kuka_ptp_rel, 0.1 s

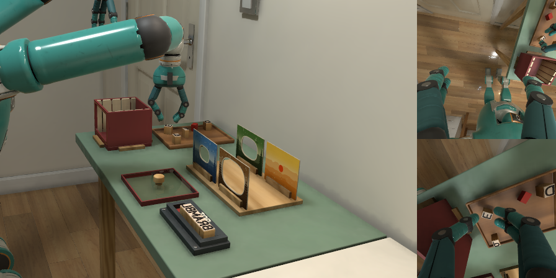R joints 131 53 -90 85 106 -83 85, 573 -95 856, 1 0 -100, 90 -43 0, 26, tips 0 -22 146, 12 21 147, -12 22 147. L joints 138 64 -63 91 -66 115 -24, 484 151 1071, 0 0 -100, 0 -100 0, 126, tips 0 75 145, 12 -74 147, -12 -74 147. Torso joints 330. Base. Camera -52 -1267 1254, 52 79 -33, 85 -53 6

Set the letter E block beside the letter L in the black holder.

R: PTP_REL {A1 -0.49, A2 -0.12, A3 -0.09, A4 0.15, A5 -0.39, A6 0.46, A7 0.16}
R: GRIP(25.5)
